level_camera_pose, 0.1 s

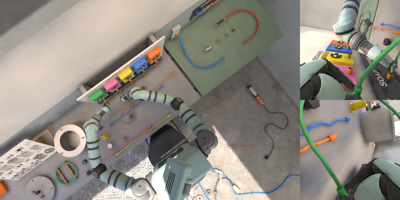R -224 1262 108, -29 89 36, -78 0 -63, 3, tips 12 28 104, 14 48 105, 5 38 52. L -321 1130 42, -10 78 62, -78 32 -53, 2, tips 11 -29 105, 14 -48 106, 6 -38 53. Base. Camera 1323, -1 100 6, 100 1 0
R444815277471589536422500437003t500500500i500500500m500500500 L420783261490578562422532447002t500500500i500500500m500500500 B500500500

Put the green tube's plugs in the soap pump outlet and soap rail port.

R444815277471589536422500438000t503511497i501490497 L420783261490578562422532447000t504486496i502511496
